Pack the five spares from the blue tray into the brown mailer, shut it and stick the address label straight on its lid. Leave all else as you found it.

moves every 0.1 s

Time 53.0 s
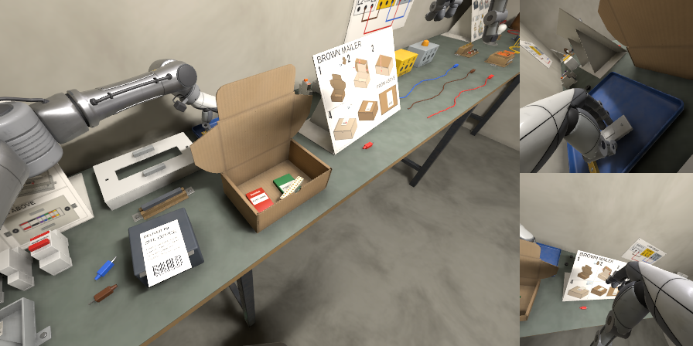C546 R582529361500600500491500600104t509490633i525612635m507613635r489613631e637530292 L466617404500600500409500459027t515473634i524429635m506429635r489431631e400560319

L499462498t501484497
L499468498t501484496m500505499e501482501
L499478499t501484496
L499488499t501484496
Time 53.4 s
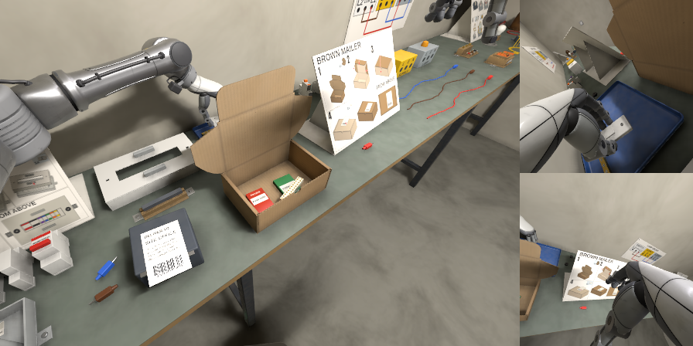C546 R582529361500600500491500600104t509490633i525612635m507613635r489613631e637530292 L466606404500600500409500459027t515472634i524429635m507429636r489432631e399553319

Lt501485496m500506498
Lt501485496
Lt501485496
L500493498500498500500t501485496
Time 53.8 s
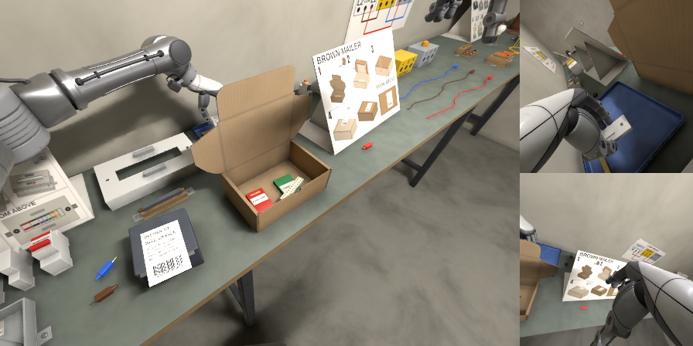C546 R582529361500600500491500600104t509490633i525612635m507613635r489613631e637530292 L466606404500600500409500459027t515472634i524429635m507429636r489432631e399553319

L501478496500493500500t501485496
L502462492500487500500t501485496
L504451488501483500500t501485496
L506446484500481500500t501485496e490465492
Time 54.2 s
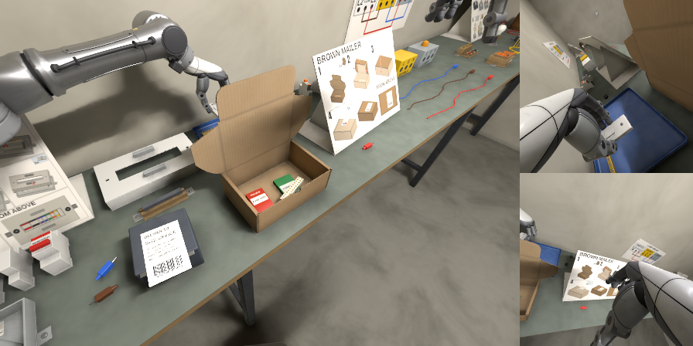C546 R582529361500600500491500600104t509490633i525612635m507613635r489613631e637530292 L467589401500600500419500442027t515472634i524429635m507429636r489432631e395544317

L508445481500480500500t500485496e492463491
L510446480500480500500t500485496e496463491
L512448478500480500500t500485496e500465492
L513449475499480500500t500485496e502467492
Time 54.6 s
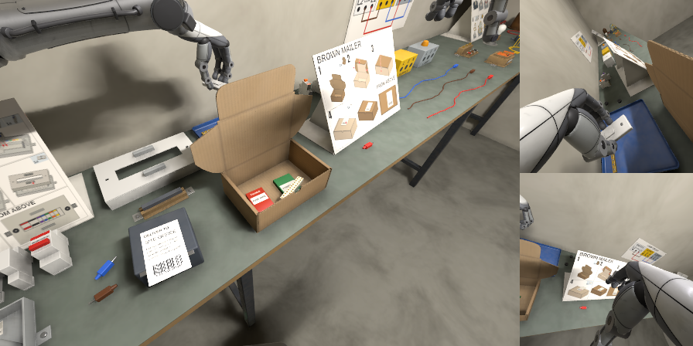C546 R582528361500600500491500600104t509490633i525612635m507613635r489613631e637530292 L472567392500600500439500421027t515472634i524429635m507429636r489432631e392528312

L514450472500481500500t500485496e505467493
L516453469500481500500t500485496e508466493
L518457466500480500500t500485496
L521462464499480500500t500485496
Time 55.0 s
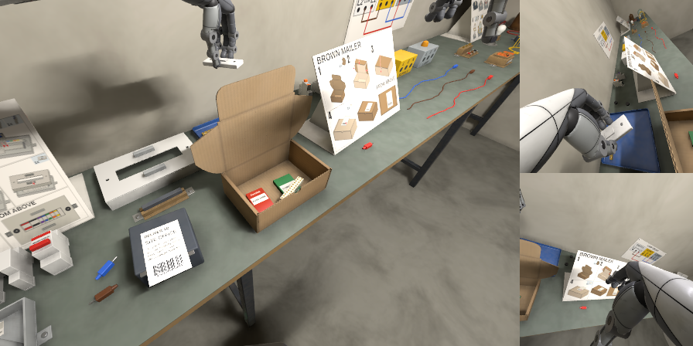C546 R582529361500600500491500600104t509490633i525612635m507613635r489613631e637530292 L479548380500600501464501407027t515472634i524429635m507429636r489433631e394514309

L524469460499480500500t500485496
L526478457499481500500t500485496
L528488454500481500500t500485496r500500501e526473497
L529499452499480500500t500485496e530475499
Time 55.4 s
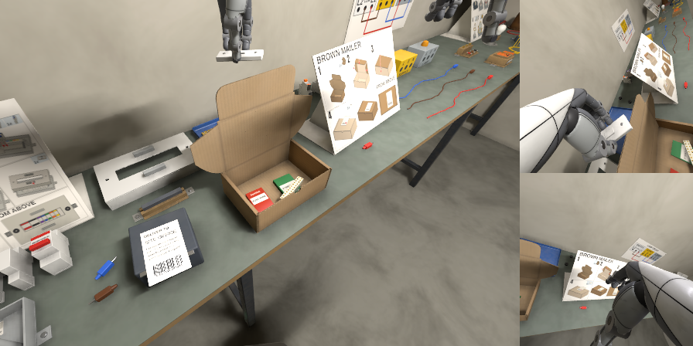C546 R581529361500600500491500600104t509490633i525612635m507613635r489613631e637530293 L491540362500600501492501400027t515472634i524429635m507429636r489432631e402501307

L528511453499480500500t500485496
L526523457499481500500t500485496r500502500
L522535463499481500500t500485496
L516543470499480500500t500485496
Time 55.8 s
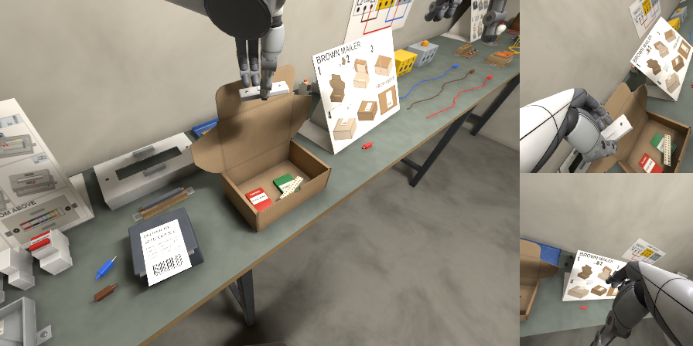C546 R581529361500600500491500600104t509490633i525612635m507613635r489613631e637530293 L501551346500600501521501402027t515472634i524429635m507429636r489434632e415495309

L510549478499480500500t500485496m499507497
L504553485499480500500t500485496e530514516
L498555492500481500500t500485496r500502499e526519516
L494555497500482500500t500485496m500506498
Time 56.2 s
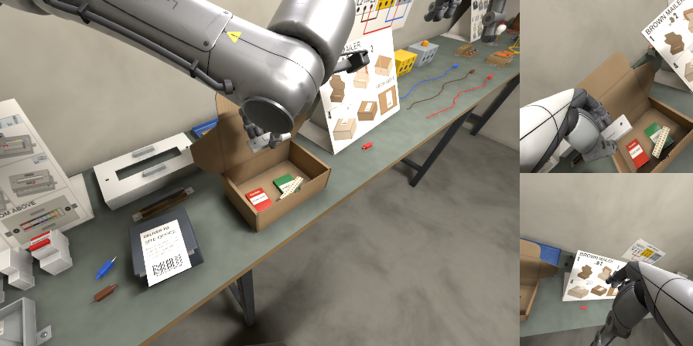C546 R581529361500600500491500600104t509490633i525612635m507613635r489613631e636530293 L503574341500600501547500412027t515472634i524429635m506429635r489434632e427500315

L491556501500485500500t500485496r500501500
L490556503500489500500t500484496
L490555504500494500500t499484496
L491554505t499485496
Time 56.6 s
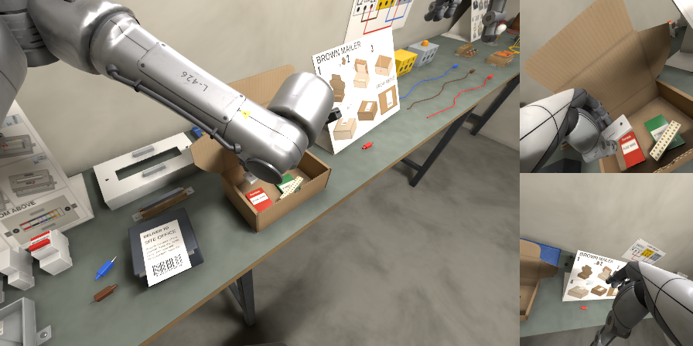C546 R581529361500600500491500600104t509490633i525612635m507613635r489613631e636530293 L499598342500600500559500419027t515472634i524429635m506429636r489434632e431514322

L492555504t499485496e503537512
L493553503t499485496e504535510
L496545501t499485496
L498533500t499485496
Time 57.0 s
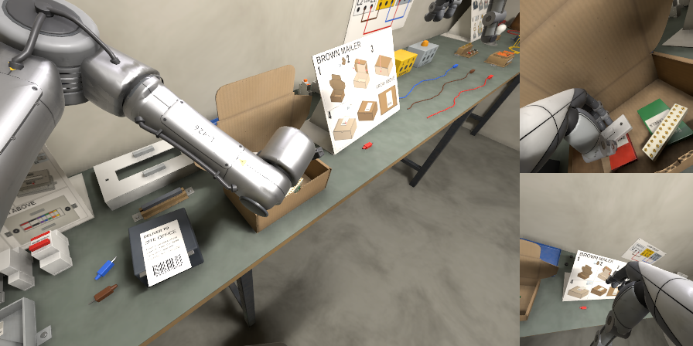C546 R581529361500600500491500600104t509490633i525612635m507613635r489613631e637530293 L497619344500600500559500419027t515472634i524429635m506429636r489434632e433529326

L499516499t499485496i500508498
Lt499485496
L499502498t501484497m500505499r500502499
Lt501484497i499508498
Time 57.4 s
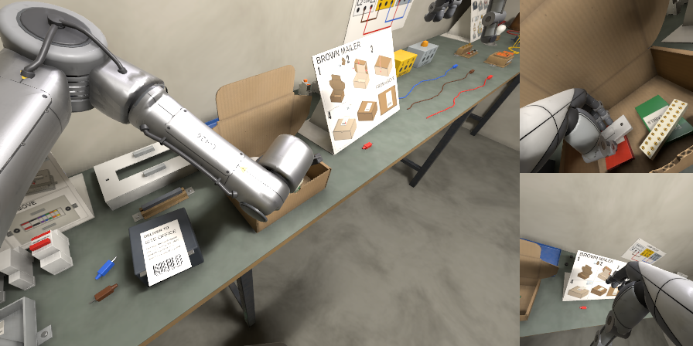C546 R581529361500600500491500600104t509490633i525612635m507613635r489613631e637530293 L497621344499600501559501419027t515473634i525430635m506430636r489434631e433532327

Lt501484496m500505498
Lt502484496r500501500
Lt502484496r500500501
Lt501489498i499505499m500503499
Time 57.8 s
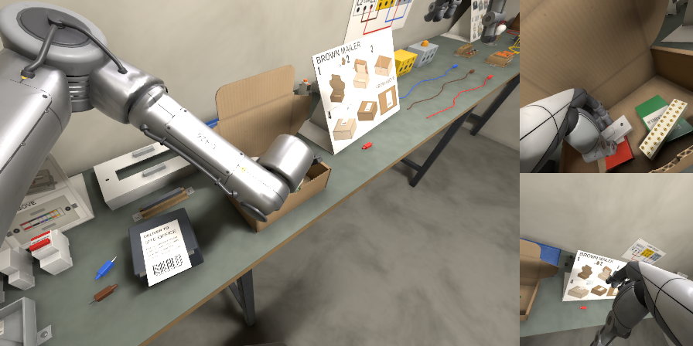C546 R581529361500600500491500600104t509490633i525612635m507613635r489613631e637530293 L497621344499600500559501419027t515473634i525429636m506430635r489434631e433532327

Lt500498500i500501500m500501500r500501500
L499500498t500501500i500499500m500500501r500500499
Lt500501500m500499500r500499500
Lt500501500i500499500r500498500
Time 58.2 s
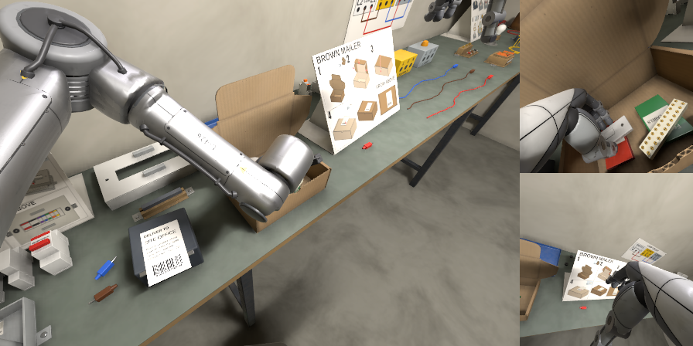C546 R581529361500600500491500600104t509490633i525612635m507613635r489613631e637530293 L497621344499600500559501419030t514475635i525428636m506429636r489434630e433532327

Li500499500m500499500
L499496499t499503500i500496500m500496500r500495501
L500484498t499506500i500494500m500493500r500491501
L501470497t500503500r500487501
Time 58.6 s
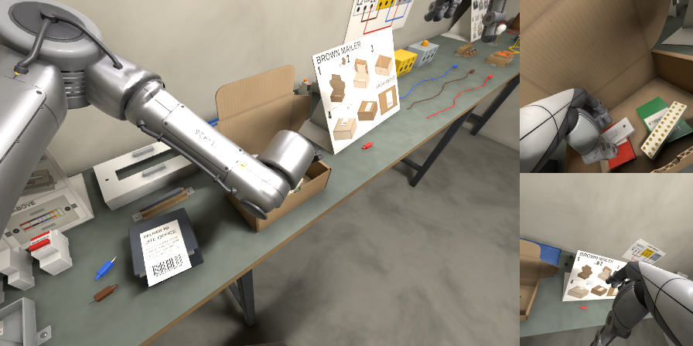C546 R581529361500600500491500600104t509490633i525612635m507613635r489613631e637530293 L497617343500600500559500419039t514479635i525423636m506423636r489427631e433531327

L504456495t500500499r500491500e499470493
L506447494r500496500e501463490
L507443493e502462488
L507444494
